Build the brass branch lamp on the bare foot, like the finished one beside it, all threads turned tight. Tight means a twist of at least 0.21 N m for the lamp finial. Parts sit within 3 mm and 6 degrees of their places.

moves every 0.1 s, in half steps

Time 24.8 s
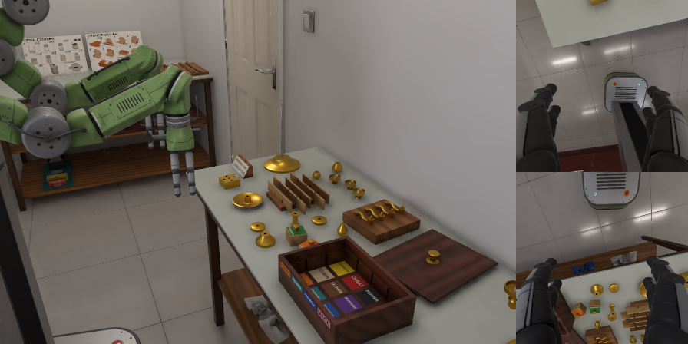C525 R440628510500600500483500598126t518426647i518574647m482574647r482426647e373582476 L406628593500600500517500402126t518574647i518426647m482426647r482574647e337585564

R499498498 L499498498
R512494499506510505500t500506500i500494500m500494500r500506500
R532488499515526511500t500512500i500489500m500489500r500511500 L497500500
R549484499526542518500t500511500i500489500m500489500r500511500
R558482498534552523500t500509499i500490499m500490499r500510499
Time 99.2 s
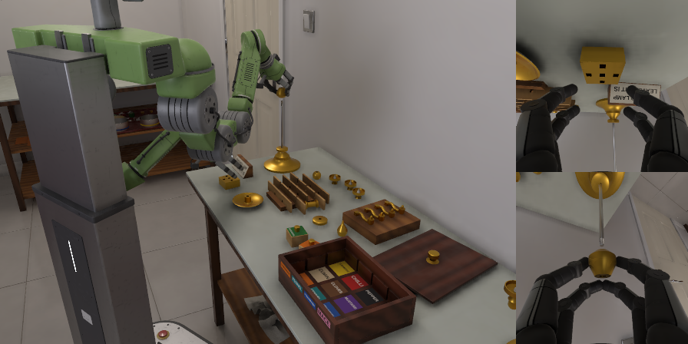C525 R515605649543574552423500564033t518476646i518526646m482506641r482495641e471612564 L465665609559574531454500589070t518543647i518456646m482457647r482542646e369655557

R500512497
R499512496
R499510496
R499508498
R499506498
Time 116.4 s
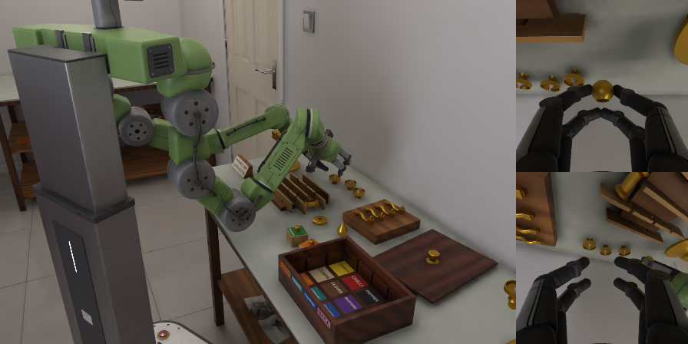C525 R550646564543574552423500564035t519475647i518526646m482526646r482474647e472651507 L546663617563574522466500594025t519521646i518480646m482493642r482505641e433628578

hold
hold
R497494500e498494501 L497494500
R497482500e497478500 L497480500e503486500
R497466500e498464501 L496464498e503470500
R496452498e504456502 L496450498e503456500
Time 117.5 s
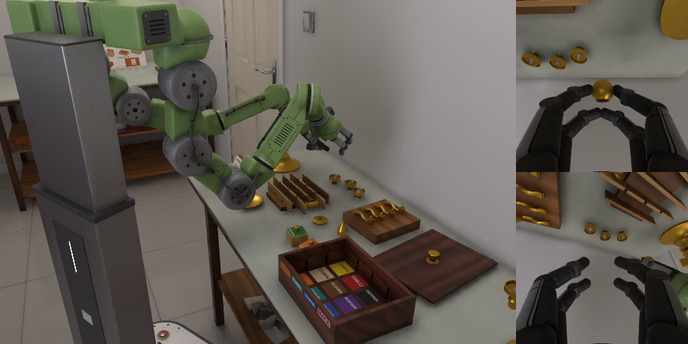C525 R550627564543574552423500564035t519475647i518526646m482526646r482474647e472634508 L546645617563574522466500594025t519521646i518480646m482493642r482505641e433613579

R497480500e496474498 L496478498e500470500
hold
L497500500
hold
hold
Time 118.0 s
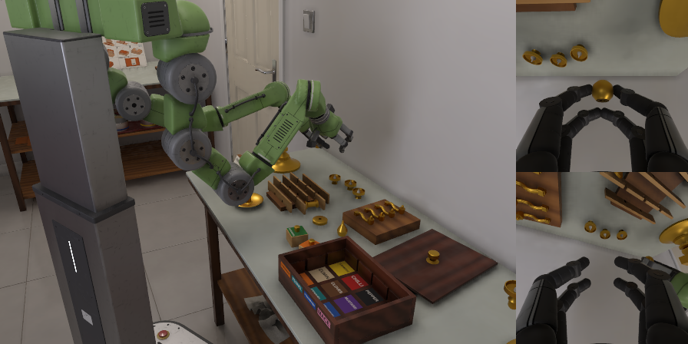C525 R550626564543574552423500564035t519475647i518526646m482526646r482474647e471631507 L546644617563574522466500594025t519521646i518480646m482493642r482505641e433609578

R490526497493508510500 L482466513500496500500
R485556496482518523500 L467436526500490500500
R479578495473526534500 L458414538500484500500
R478588496468534541500 L452404547500482500500
R476592495467536544500 L447400553500480500500
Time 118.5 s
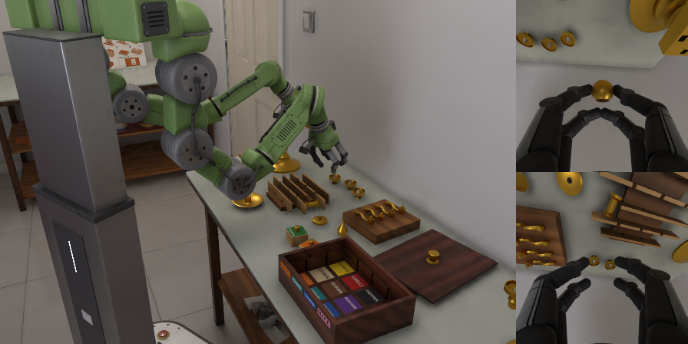C525 R546646562528592526440495580035t519475647i518526646m482526646r482474647e472629511 L537625626561574530456500590025t519521646i518480646m482493642r482505641e432608581

R476586495469534542500 L442404557500478500500
R477576492473530537500 L439410559500478500500
R477564492475524530500 L434420563501478502500
R479548491482518523500 L436438561500482503500
R483532493491512514500 L440456556498484501500
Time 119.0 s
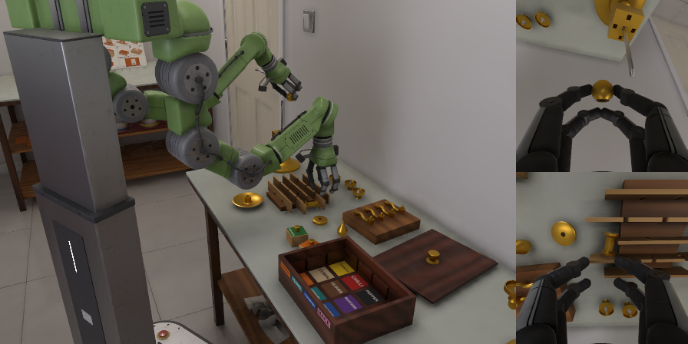C525 R540664560503600502461499592035t519475647i518526646m482526646r482474647e477624516 L521605642554574540440500580025t519521646i518480646m482493642r482505641e430602587

R488518497496506508500 L451474545500488500500
R492508499 L463490534
L477496519500496500500
L487498509
hold
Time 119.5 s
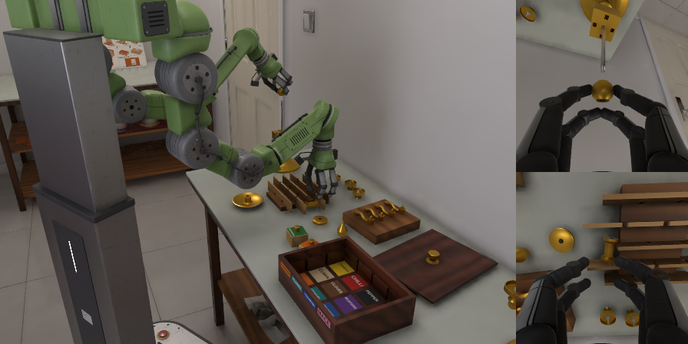C525 R539666560500600501463500593035t519475647i518526646m482526646r482474647e478624517 L515603649552574543436501577025t519521646i518480646m482493642r482505641e428601591

hold
hold
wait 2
L497502500
L499508498
L498514497
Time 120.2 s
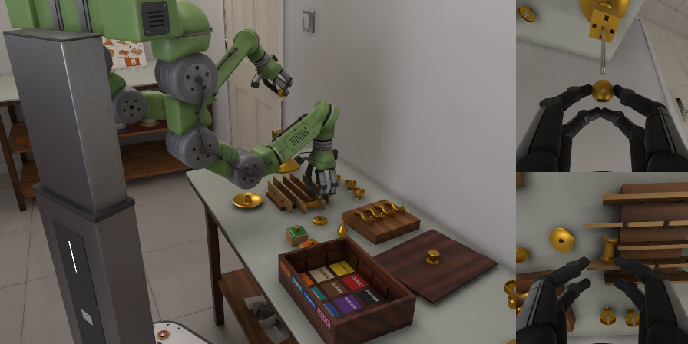C525 R539666560500600501463499593035t519475647i518526646m482526646r482474647e477624517 L515605649552574543436500577025t519521646i518480646m482493642r482505641e427602590

L498516497
L497516500
L497512500
L497508500
L496506498
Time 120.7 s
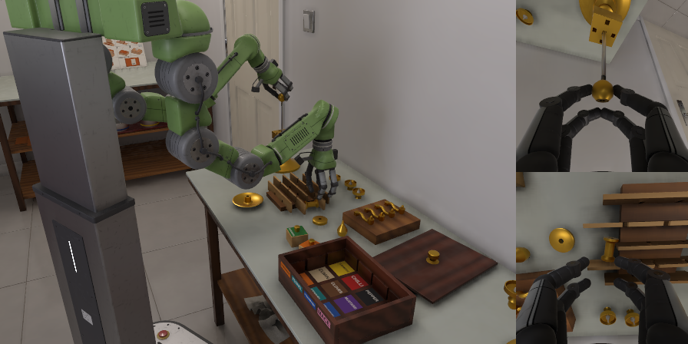C525 R539666560500600501463499593035t519475647i518526646m482526646r482474647e477624517 L515609649552574543436500577025t519521646i518480646m482493642r482505641e426604590

L496504498i501525490
Li501525490
Li501525489
Li501525489
Li501525489
Li501525490
Li501525490
Li501525489
Li501525489
Li501525489
Li501525490
Li501525490
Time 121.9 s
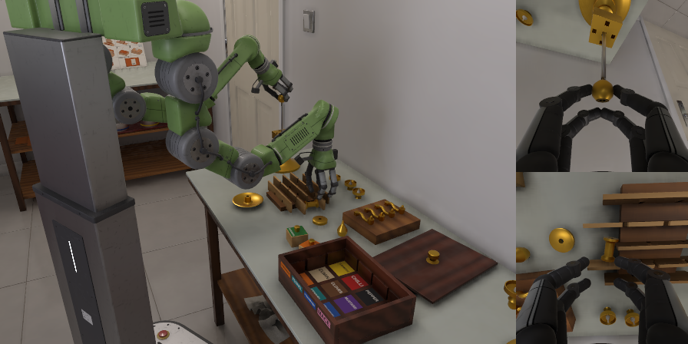C525 R539666560500600501463499593035t519475647i518526646m482526646r482474647e477624517 L515610649552574543436500577025t519521646i518480646m482493642r482505641e426605590

R499500498507500503500t500503500i500496500m500496500r500504500 L496506498i502525489
R499506498517502507500t500505499i500494499m500494499r500507499 L498524497i502525489
R499510496525502511500t500502500i500499500m500499500r500502500 L498548497i502525489
R499512496531502512500t500503499i500496499m500497499r500504499 L498566497i502525490
R500512497534504513500t500509497i500488496m500488496r500512496 L498578497i502525490
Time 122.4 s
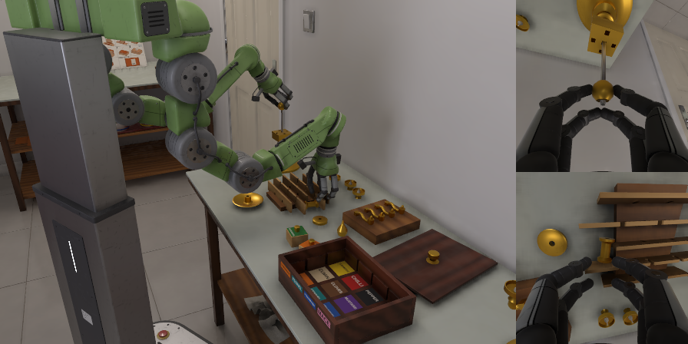C525 R539668560493598518465481592028t519478646i518522646m482522646r482479646e477626512 L515619649552574543436500577025t519521646i518480646m482493642r482505641e424609588

R500512497534504513500t500501500i500498500m500498500r500502500 L498580497i502525490
R499514498527502510500t500497502i500503502m500503502r500496502 L498576497i502525490
R497518502r500493502 L495564496i502525490
R496518505 L496548498i502525490
R495516506t500499500r500498500 L498532497i502525490
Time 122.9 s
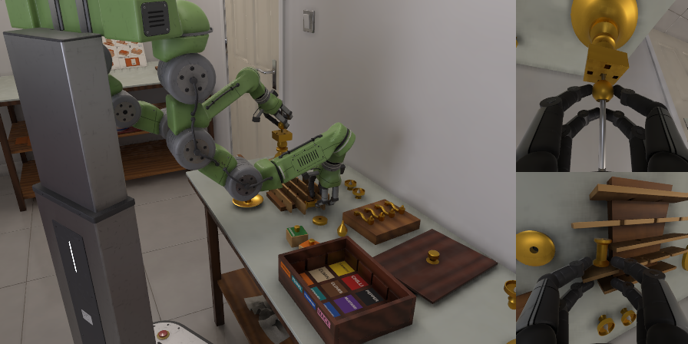C525 R539673561487593536468462587026t519479647i518521647m482521647r482479646e477629509 L515637649552574543436500577025t519521646i518480647m482493642r482505641e419616586

R495514506i500501500 L498516497i502525489
R495510504 Li502525489
R497508502 Li502525490
R497506502 Li502525490
R497504502 Lt499482493i502525489
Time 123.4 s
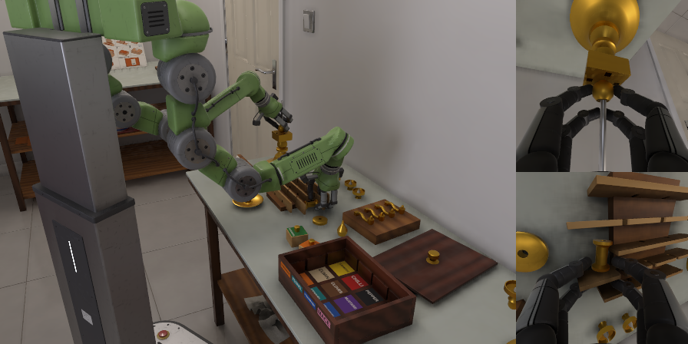C525 R538676562487593535468462587028t519478647i518522647m482521647r482478646e476629509 L515639649552574543436500577025t519521646i518480647m482493642r482505641e419617585

Li502525489
R497500500 Li502525490
Li502525490
Li502525490
Li502525489
Rt499499500 Li502525490
Rt500505500i500494500m500495500r500505500 Lt500491497i501513496m500505498r500496498
Lt501500500i500501500m500501500r500499500
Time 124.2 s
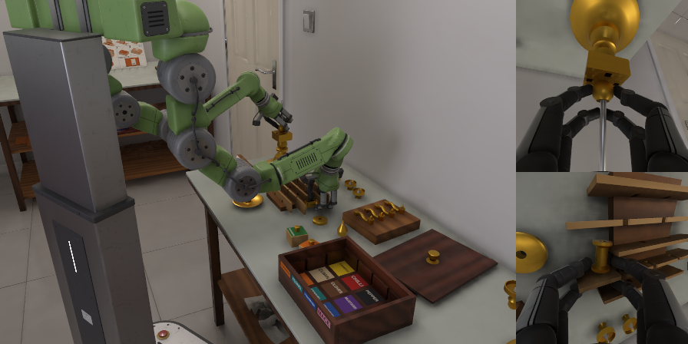C525 R538676562487593535468463587026t518480646i518521647m482521647r482479646e476630509 L515639649552574543436500577025t518522646i518480647m482493642r482505641e419617585

Rt500505500m500495500 Lt500501500i500499500m500499500r500501500
Rt500504500i500493499m500495500r500505500 Lt500501500i500498500m500498500r500501500
Rt500502499i500494498m500497499r500503499 Lt499501500i500498500m500498500r500502500
Rt500507497i500486495m500490496r500510496 L497498500t500502500i500497500m500498500r500503500
Rt500512495i500478491m500482492r500517493 Lt500508500i500492500m500486503r500516503
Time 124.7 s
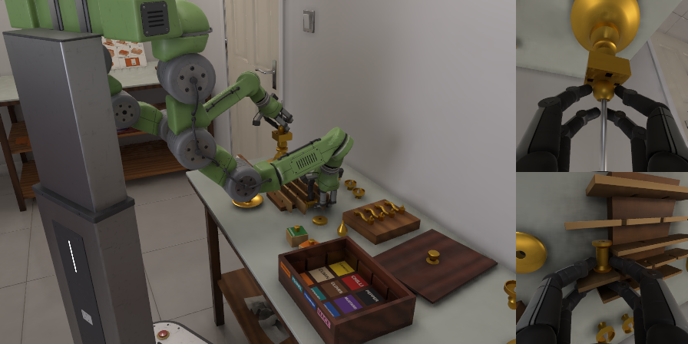C525 R538676562487593536468462587014t519487645i518516646m482513645r482487645e476630509 L515639649552574543436500577032t518525647i518477647m482490642r482507642e419617585

Rt500514494i500476490m500480491r500520491 Lt500508500m500483504r500519504
Rr500514494 Lt500504500m500485503r500517504
Rt500513494 Lt500499500m500491502r500510502
Lm500495501r500506501
Rm500488494
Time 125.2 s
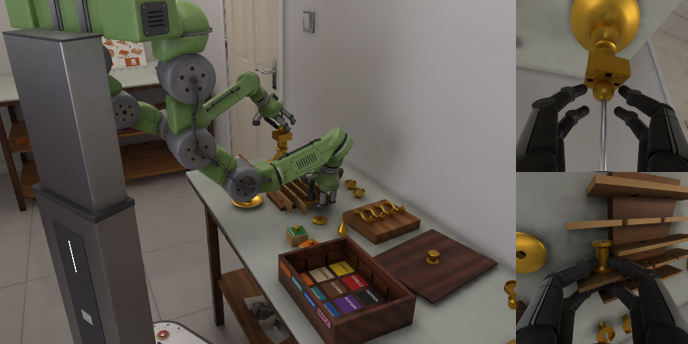C525 R538676562487593535468462587010t519488645i518514646m482505643r482494643e476630509 L515639649552574543436500577044t518531647i518470647m482472647r482528646e419617585

Rt500512495i500480491r500511495 Lm500498500
Rm500489495
Rt500511495i500481492r500510495
Rm500490495
Rt500510496i500482493m500491496r500509496
Ri500483493r500508496
Rm500492496
Rt500509497i500484494m500493497r500507497
Rt500508497i500485494r500506497
Rm500494498r500505498 L498500501
Rt500507497i500487495m500496498r500504498
Rt500506498i500489496m500497499r500503499
Rt500505498i500490496m500498499r500501499
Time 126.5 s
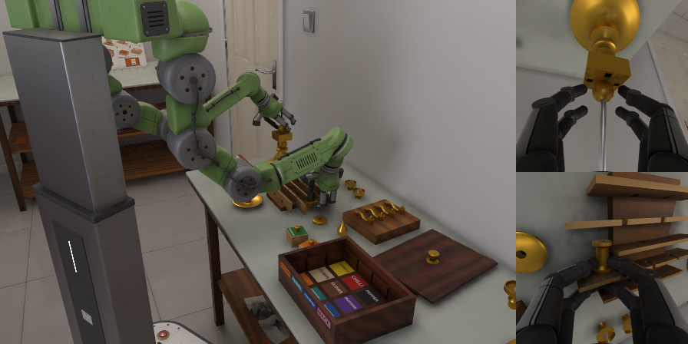C525 R538676562487593535468462587011t519488646i518515646m482506643r482493643e476629509 L515639649552574543436500577044t518530647i518470647m482470647r482530646e419617585

Ri500490497m500499500r500501500
Rt500504498i500491497r500501500
R499498496497500500500r500501500
R501498494493500497500i500491497m500500499
R501498494485500493500m500499499
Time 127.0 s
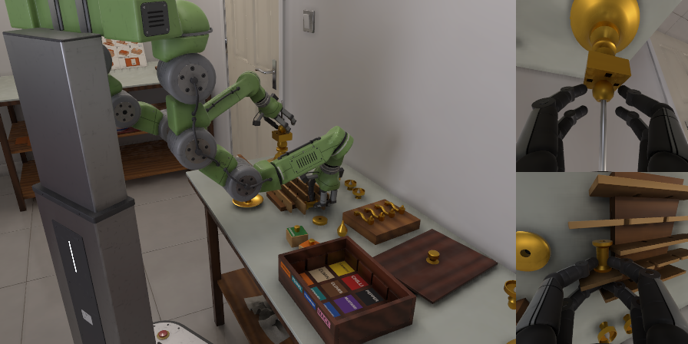C525 R539676562488594532468466588011t519488645i518515646m482507644r482492644e477629509 L515639649552574543436500577044t518530647i518470647m482470647r482530646e419617585

R501496492480500490500t500505498i500490496m500498499r500502499
R501498492477500489500t500507497i500487495m500495498r500505498
R498498494477500492500m500496498r500504498
R498500497484500495500t500503499i500493498m500501500r500499500
R499504498489500495500
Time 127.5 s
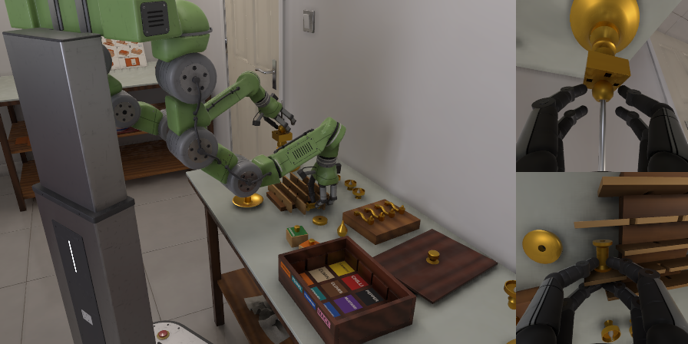C525 R539676560495599515466484593009t519489645i518514646m482507643r482492644e477628512 L515639649552574543436500577044t518530647i518470647m482470647r482530646e419617585

hold
Rm500499500r500501500
hold
hold
R499498498
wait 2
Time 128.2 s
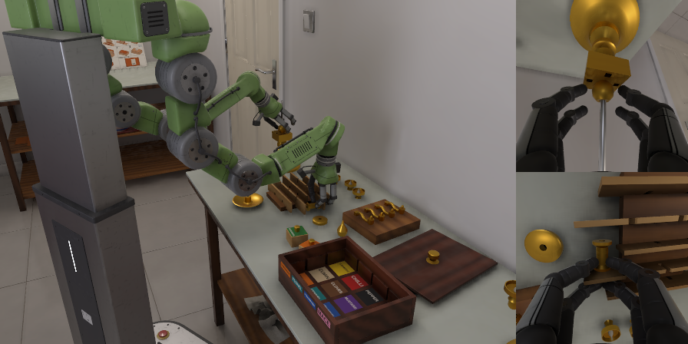C525 R539675560495599513466486593009t519488645i518513646m482507644r482492644e477628513 L515640649552574543436500577044t518530647i518470647m482470647r482530646e419617585

Rt500504499i500493498
R497500500
R497498500
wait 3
Ri500495499m500498500r500502500
Rt500502500i500498500m500499500r500501500
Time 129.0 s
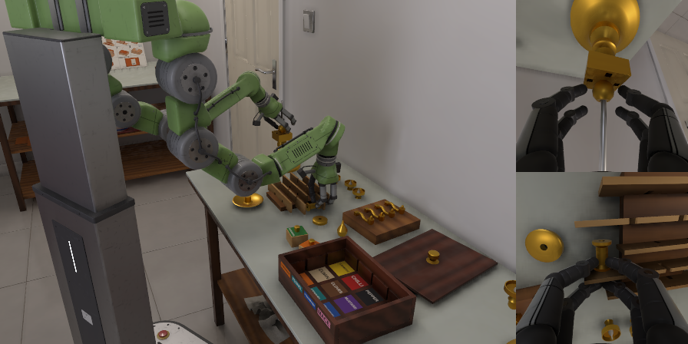C525 R539675560496599513466486593008t519488646i518513646m482507644r482492644e477628513 L515639649552574543436500577044t518530647i518470647m482470647r482530646e419617585

Rt500499500i500501500m500501500r500499500
Rt500498500m500502500r500498500
Rt500498500i500502500m500503500r500497500
Rt500497500i500503500m500503500r500497500
Rt500495500i500505500m500506500r500494500
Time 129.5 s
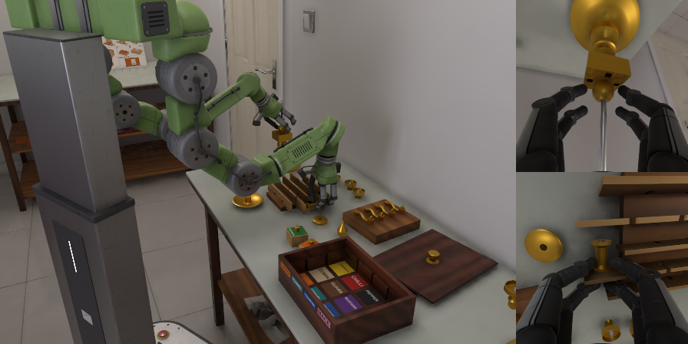C525 R539675560495599513466486593015t519485646i518516646m482510644r482489644e477628513 L515639649552574543436500577044t518530647i518470647m482470647r482530646e419617585

Rt500495500i500505500m500508501r500493501
Rm500508502r500493502
Rr500495502
Rm500503501
R496504501m500502501r500498501
